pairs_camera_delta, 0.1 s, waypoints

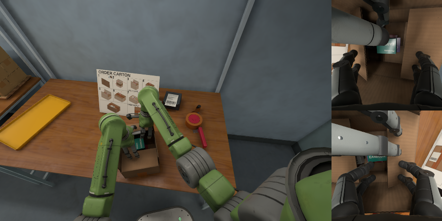R -113 107 756, -18 65 74, -18 -76 62, 54, tips 18 -36 146, 18 35 146, -18 35 147, -18 -36 147. L -167 159 721, 7 42 91, 17 89 -42, 126, tips 18 74 146, 18 -74 146, -18 -74 146, -18 73 147. Base. Camera 802, 0 -64 -77

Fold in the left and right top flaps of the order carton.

R: position x=+3 y=-61 z=-30 rotation rx=-3.1 ry=-11.8 rz=+9.8 grip=-1 thumb thumb_x=+0 thumb_y=-1 thumb_z=+0 index index_x=+0 index_y=+1 index_z=+0 middle middle_x=+0 middle_y=+0 middle_z=+0 ring ring_x=+0 ring_y=+0 ring_z=+0 | L: position x=+0 y=+2 z=+4 rotation rx=+0.2 ry=+0.0 rz=-0.1 thumb thumb_x=+0 thumb_y=+0 thumb_z=+0 index index_x=+0 index_y=+0 index_z=+0 middle middle_x=+0 middle_y=+0 middle_z=+0 ring ring_x=+0 ring_y=+0 ring_z=+0 | base forward=+0 left=-1 turn_left=+0.0
